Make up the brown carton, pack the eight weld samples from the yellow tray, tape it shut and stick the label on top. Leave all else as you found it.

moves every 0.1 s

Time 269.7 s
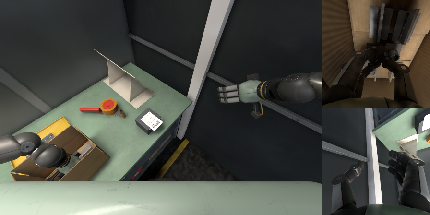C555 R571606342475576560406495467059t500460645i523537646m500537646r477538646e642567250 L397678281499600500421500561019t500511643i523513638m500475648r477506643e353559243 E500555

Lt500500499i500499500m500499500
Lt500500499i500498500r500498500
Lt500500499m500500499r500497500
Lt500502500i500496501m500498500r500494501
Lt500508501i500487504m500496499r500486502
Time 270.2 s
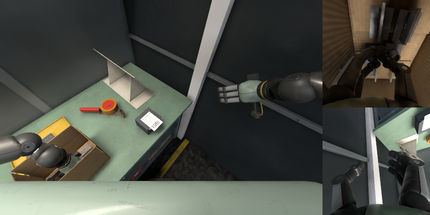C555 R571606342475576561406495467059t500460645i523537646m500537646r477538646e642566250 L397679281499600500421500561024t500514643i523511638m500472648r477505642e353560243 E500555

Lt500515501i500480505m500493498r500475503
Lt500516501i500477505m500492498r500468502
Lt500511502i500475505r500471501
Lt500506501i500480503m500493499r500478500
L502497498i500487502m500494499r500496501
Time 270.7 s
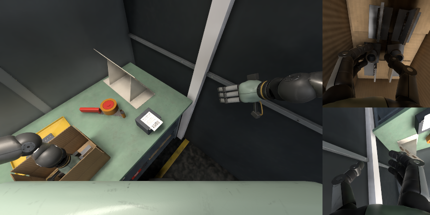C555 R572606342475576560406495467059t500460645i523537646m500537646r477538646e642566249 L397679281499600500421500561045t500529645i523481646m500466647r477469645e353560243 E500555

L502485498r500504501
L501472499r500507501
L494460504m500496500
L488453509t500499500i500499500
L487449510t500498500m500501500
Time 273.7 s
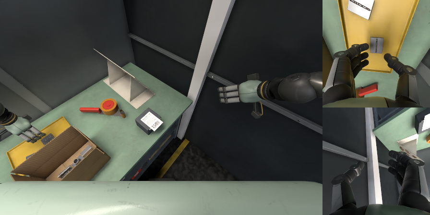C555 R572606342475576560406495467059t500460645i523537646m500537646r477538646e642566249 L329665320501600499423502564037t500528645i523474646m500473646r477474646e357568259 E500555

L501501499t500501500i500499500m500499500r500498500
L502516500500499501500t500504500i500495500m500496500r500495500
L502530501501498500500t500508500i500492500m500492500r500492500
L501534500t500510500i500489500m500490500r500490500
L501530499t500511500i500489500m500490500r500489500
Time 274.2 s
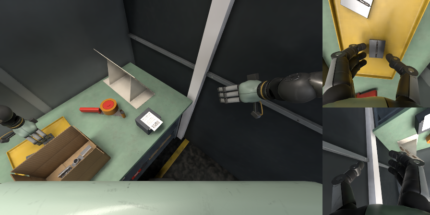C555 R572606342475576560406495467059t500460645i523537646m500537646r477538646e642566249 L329675321501600499422501563050t500534645i523467646m500467646r477467646e359573262 E500555

L501525498
L500517499500500501500i500496500
L501509499
hold
L501504499
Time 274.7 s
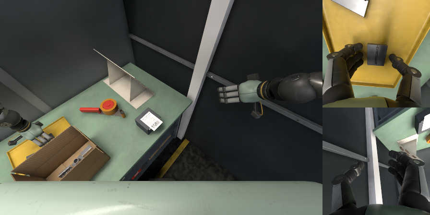C555 R571606342475576561406495467059t500460645i523537646m500537646r477538646e642566250 L329683321500600500422501562063t500541644i523461646m500461646r477460646e361577265 E500555

Lt500502501m500499501
Lt500503501r500499501
Lt500499501i500501501m500501501r500502501
Lt500495500i500505500m500505500r500505500
L501504499501500501500t500491500i500509500m500509500r500509500
Lt500488500i500512500m500512500r500512500
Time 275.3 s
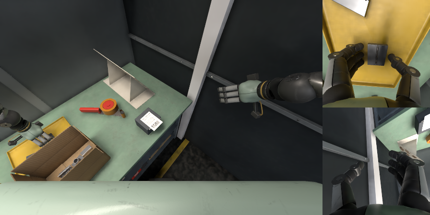C555 R571606342475576561406495467059t500460645i523537646m500537646r477538646e642567250 L329682321500600500422500563055t500536645i523464647m500464646r477464646e361577265 E500555

Lt500489500i500512500m500512500r500512500
Lt500496499i500502500m500502500r500502500
Lt500489497i500505499m500505499r500505499
Lt500484495i500507498m500507498r500507498
Lt500484496i500509499m500509499r500509499
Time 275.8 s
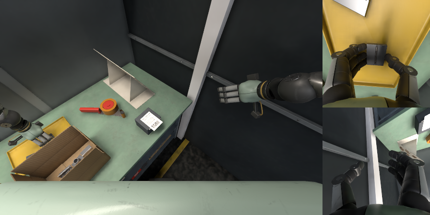C555 R571606342475576561406495467059t500460645i523537646m500537646r477538646e642567250 L329683321500600500422500562041t500529644i523470646m500470646r477470646e361577265 E500555

Li500509499m500509499r500509499
L500502499
L499492499500500500500
L499480499t500485496
L500470499500500500500
L501467499
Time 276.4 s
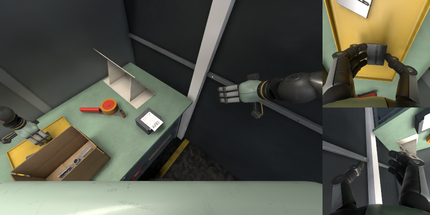C555 R572606342475576560406495467059t500460645i523537646m500537646r477538646e643566249 L330674321501600499422501563041t500529644i523471647m500471646r477471646e360573261 E500555

L502478499
hold
L501499499
hold
hold
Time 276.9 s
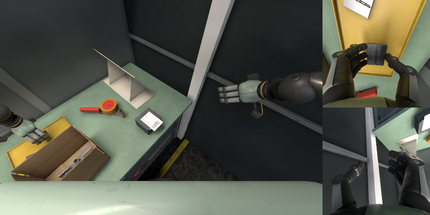C555 R572606342475576560406495467059t500460645i523537646m500537646r477538646e643566249 L329671321501600499422501563041t500529644i523471647m500471646r477471646e358571260 E500555

hold
L511479493502500500500
L520460487504500499500
L524452484505500498500
L525453484504500498500
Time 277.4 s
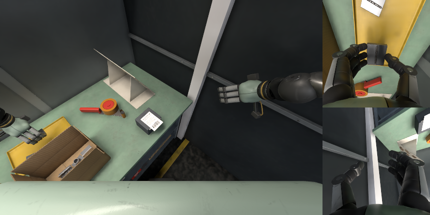C555 R572606342475576561406495467059t500460645i523537646m500537646r477538646e643566249 L338656316502600505422499563041t500529644i523471647m500471646r477471646e354559249 E500555

L525453484504500498500
L524454485504500498500
L524454485504500497500
L524454485505500497500e504470469
L526458484504500498500
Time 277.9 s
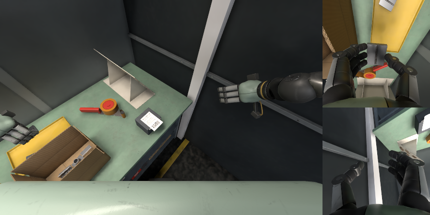C555 R572606342475576560406495467059t500460645i523537646m500537646r477538646e642566249 L350632309505599513422496562041t500529644i523471647m500471646r477471646e354539231 E500555

L529464482
L534476480
L539485478499500500500
L543493475497500501500
L545498474496500502500
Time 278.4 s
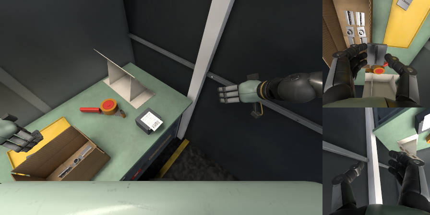C555 R572606342475576560406495467059t500460645i523537646m500537646r477538646e642567250 L370623297504599511422496563041t500529644i523471647m500471646r477471646e357530220 E500555

L545503474495500502500
L542508475495500502500
L536519479494500502500e495504518
L531531482494500502500
L522541487496500501500
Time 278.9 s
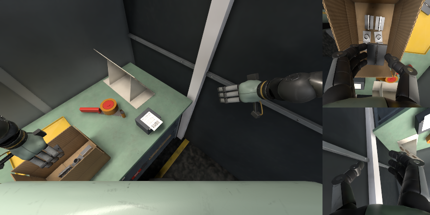C555 R571606342475576560406495467059t500460645i523537646m500537646r477538646e642567250 L390634286499600501422499563041t500529644i523471647m500471646r477471646e355532227 E500555

L512546493
L505549495
L501550497
L500549498
L500549499
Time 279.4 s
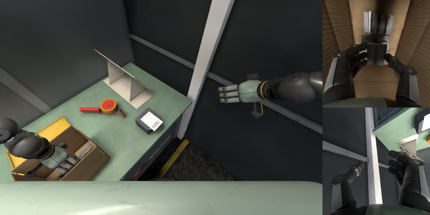C555 R571606342475576561406495467059t500460645i523537646m500537646r477538646e642566250 L392662284499600500422499562041t500529644i523471647m500471646r477471646e353546238 E500555

L500540499500500500500
L500529499
L501518499
L501509498
L500503499
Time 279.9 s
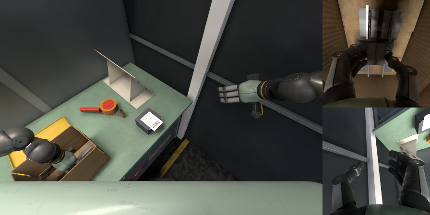C555 R571606342475576561406495467059t500460645i523537646m500537646r477538646e642566250 L392674284500600500422500562041t500529644i523471647m500471646r477471646e353555242 E500555

hold
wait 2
Lt500493498i500504499m500504499r500504499
Lt500499500i500501500m500501500r500501500
Lt500501500i500499500m500499500r500499500
hold
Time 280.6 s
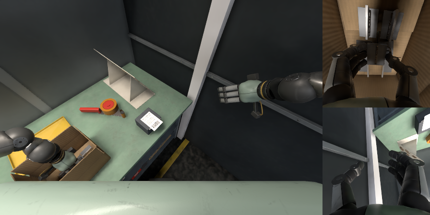C555 R571606342475576561406495467059t500460645i523537646m500537646r477538646e642566250 L392675284499600500422500562044t500531645i523470647m500470647r477470647e353555242 E500555

Lt500500499i500499500m500499500r500499500
Lt500504500i500496500m500496500r500496500
Lt500508500i500493500m500493500r500493500
Lt500511501i500490500m500490500r500490500
Lm500493500r500493500
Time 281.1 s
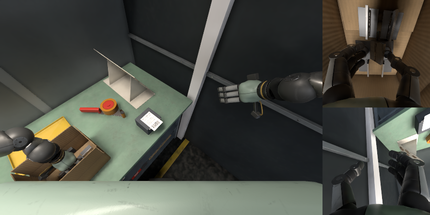C555 R571606342475576560406495467059t500460645i523537646m500537646r477538646e642567250 L392674284499600500422500562058t500538645i523462647m500462647r477462647e353555242 E500555

hold
hold
Lm500499500
L501492499
L501479499
L500466499
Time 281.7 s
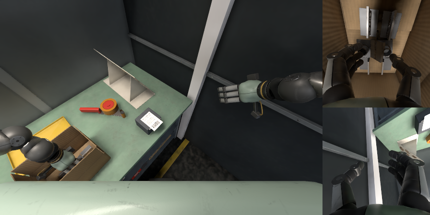C555 R572606342475576560406495467059t500460645i523537646m500537646r477538646e642567250 L392670284499600500422499562064t500542645i523460647m500460647r477460646e353553241 E500555

L500456499
L501449499
L501449499
L498449500
L495450500e504478480
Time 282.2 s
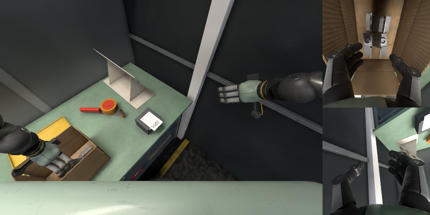C555 R571606342475576561406495467059t500460645i523537646m500537646r477538646e642567250 L392644284499600501422499562065t500542645i523460647m500460647r477460646e353538233 E500555

L487452500501499499500e507476472
L477458501503496498500e511470465
L471467502505492497500
L467478503505488497500
L466489503503486497500
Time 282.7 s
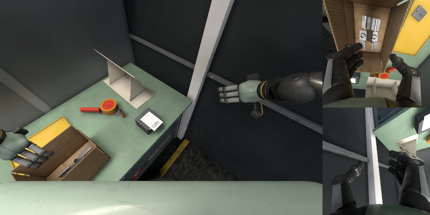C555 R571606342475576561406495467059t500460645i523537646m500537646r477538646e642567250 L379624286502600507415498553065t500542645i523459647m500460647r477460646e359523216 E500555

L466495503502484497500
L467498503502483497500
L467499502502482497500
L468499502502482497500
L469499502502483497500
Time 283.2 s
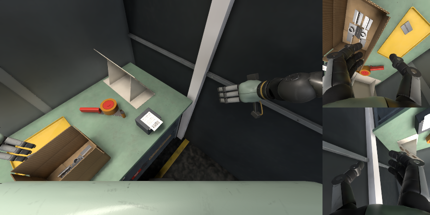C555 R572606342475576561406495467059t500460645i523537646m500537646r477538646e642567250 L361623288506599511403503523065t500542645i523459647m500460647r477460646e362522212 E500555

L469499502502483497500
L468499502501483497500
L469502503501483498500e496509504
L470509502500484499500
L472519502499485499500
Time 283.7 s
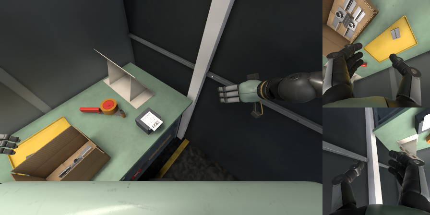C555 R572606342475576560406495467059t500460645i523537646m500537646r477538646e642567250 L344624290507599515401508492065t500542645i523459647m500460647r477460646e360525213 E500555

L474530502497486500500
L476538503496487501500
L477543502495487502500
L477544502495487502500
L478544502495487502500
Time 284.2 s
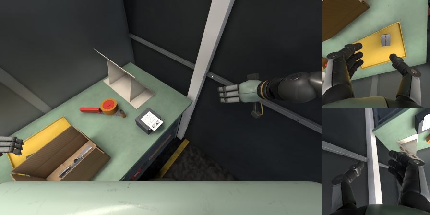C555 R572606342475576560406495467059t500460645i523537646m500537646r477538646e642567250 L330645292503600508406506467065t500542645i523460647m500460647r477460646e355536226 E500555

L478544502495488502500
L478544502495488501500
L483534502496490501500
L493515500
L499501499
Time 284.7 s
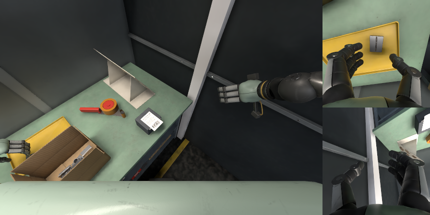C555 R572606342475576560406495467059t500460645i523537646m500537646r477538646e643566249 L321665293502600501414502450065t500542645i523459647m500460647r477460646e353551239 E500555

L501497498500500501500
hold
hold
hold
hold
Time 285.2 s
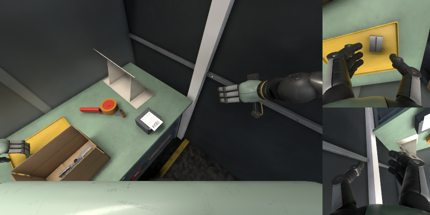C555 R572606342475576560406495467059t500460645i523537646m500537646r477538646e642566250 L321664293501600501414501450065t500542645i523459647m500460647r477460646e353550239 E500555

L500500500
hold
hold
hold
L502515499
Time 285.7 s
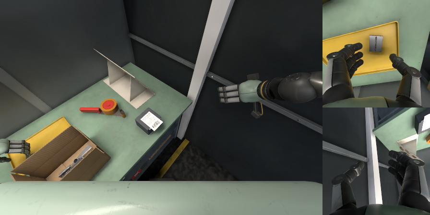C555 R572606342475576561406495467059t500460645i523537646m500537646r477538646e642566250 L320665293501600501414501450065t500542645i523459647m500460647r477460646e353551239 E500555

L503530499
L503535499
L500531499500500500500
L500524499
L501518499
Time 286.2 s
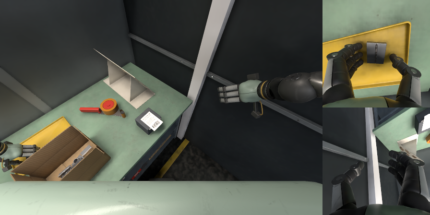C555 R572606342475576560406495467059t500460645i523537646m500537646r477538646e642566250 L321682293501600501414501450065t500542645i523459647m500460647r477460646e354560245 E500555

L501509499
hold
hold
hold
Lt500496500i500504500m500503500r500503500
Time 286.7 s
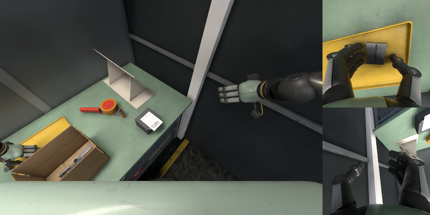C555 R571606342475576561406495467059t500460645i523537646m500537646r477538646e642567250 L320682293501600501414501449065t500542645i523460646m500460646r477460646e353561246 E500555

L502504499499500500500t500493500i500507500m500507500r500507500
Lt500489500i500510500m500510500r500510500
L500504498t500488500i500512500m500512500r500512500
L500504497500500500500t500488500i500510500m500510500r500511500
Lt500493499i500503500m500503500r500503500
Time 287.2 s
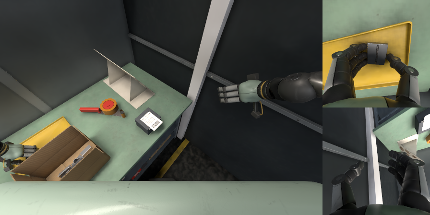C555 R571606342475576561406495467059t500460645i523537646m500537646r477538646e642567250 L320682293500600500414500449045t500534645i523471646m500471646r477472646e353561246 E500555

Lt500489497i500503499m500503499r500503499
Lt500485496i500505499m500505499r500504499
Li500506499r500505499
L502502499t500485497i500509499m500509499r500508499
L502492499
L501480499r500508499
L500470499
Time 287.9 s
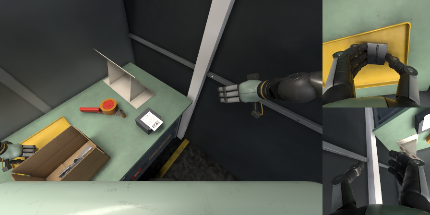C555 R572606342475576560406495467059t500460645i523537646m500537646r477538646e643566250 L321679293501600500414501449041t500531645i523472646m500472646r477472646e354559244 E500555

L501468498
L501478499t500484496
hold
hold
L501499500
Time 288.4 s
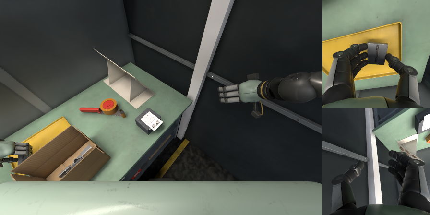C555 R572606342475576560406495467059t500460645i523537646m500537646r477538646e642566250 L321671293501600500414501449041t500531645i523472647m500472647r477472646e353554242 E500555

L503495499
L510478497502505499500
L518459496504509499500
L521451495505511499500e502466469
L522450496506511499500e505468469
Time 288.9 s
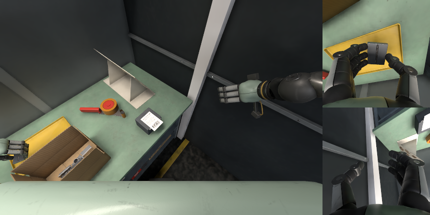C555 R572606342475576561406495467059t500460645i523537646m500537646r477538646e643566249 L327657292502600505409504460041t500531645i523472647m500472647r477472646e353543232 E500555

L522451497505511499500e507469471
L522451496504512499500e509471472
L521451497505512498500e510475474
L521453497505512498500
L524460496504512499500
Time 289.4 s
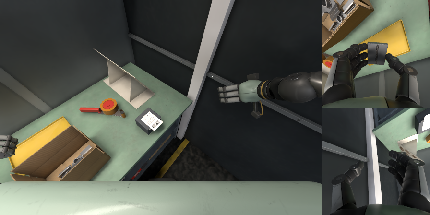C555 R572606342475576560406495467059t500460645i523537646m500537646r477538646e642567250 L339631291506599513402508481041t500531645i523472647m500472647r477472646e358528217 E500555

L526469496502513500500
L529480496501515501500
L530491496500517502500
L532497496499517502500
L533499496498518503500
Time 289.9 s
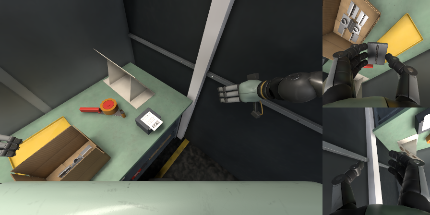C555 R572606342475576560406495467059t500460645i523537646m500537646r477538646e642567250 L354622289507599513401505510041t500531645i523472647m500472647r477472646e362522212 E500555

L533499495498518503500
L533499495499517502500
L533499496499517502500e498503503
L533500496499518503500e496505506
L533501496498517503500
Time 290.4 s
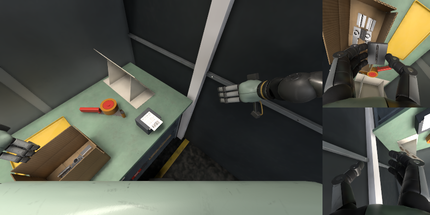C555 R571606342475576561406495467059t500460645i523537646m500537646r477538646e642567250 L372623287504600508409500542041t500531645i523472647m500472647r477472646e361522214 E500555

L534504495498516503500
L535514495496514503500
L535525495494511503500
L527536497496506502500
L518544498498502500500
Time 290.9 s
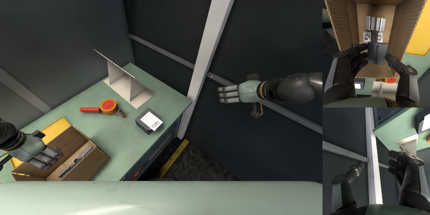C555 R571607342475576560406495467059t500460645i523537646m500537646r477538646e642567250 L389634285500600501421500562041t500531645i523472647m500472647r477472646e355532228 E500555

L509547498499501500500
L504550497
L501550497
L500548498
L500540499
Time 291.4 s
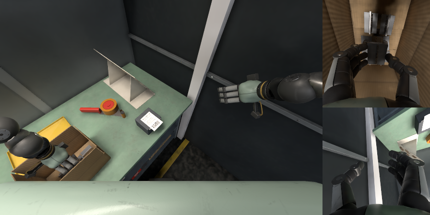C555 R571606342475576561406495467059t500460645i523537646m500537646r477538646e642566250 L392662284500600499422500562041t500531645i523472647m500472647r477472646e353548239 E500555

L500530499
L500518499
L501509499
hold
hold
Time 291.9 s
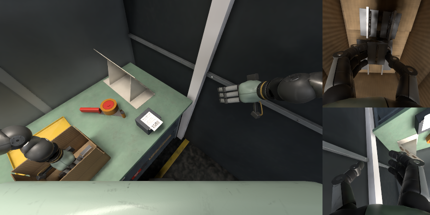C555 R571606342475576561406495467059t500460645i523537646m500537646r477538646e642566250 L392672284500600500422500562041t500531645i523472647m500472647r477472646e353554241 E500555

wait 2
L500499499t500489497i500507498m500507498r500506498
Lt500496499i500502499m500502499r500502499
Lt500501500i500499500m500499500r500499500
hold
Li500499500m500499500r500499500
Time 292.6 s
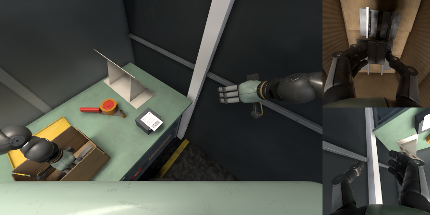C555 R571606342475576561406495467059t500460645i523537646m500537646r477538646e642566250 L392672284500600500422500562043t500532645i523471646m500471646r477471646e353554241 E500555

Lt500502500i500497500m500497500r500497500
Lt500506500i500493500m500493500r500493500
Lt500507500i500492500m500492500r500492500
hold
hold
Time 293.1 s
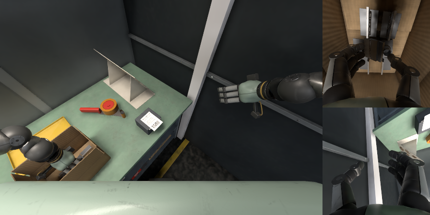C555 R571607342475576560406495467059t500460645i523537646m500537646r477538646e642567250 L392672284500600500422500562056t500537645i523464646m500464646r477464646e353554241 E500555

L501498499
L501486499
L500472500
L499460499
L500453499
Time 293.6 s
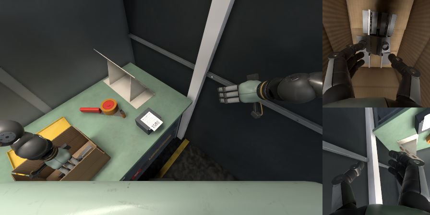C555 R572607342475576561406495467059t500460645i523537646m500537646r477538646e642567250 L392661284500600500422500562058t500539645i523463646m500463646r477463646e353547238 E500555

L500450499
L499449500e503477482
L495450501e504479480
L490452502501500499500e507476477
L480458505505500497500e512468467
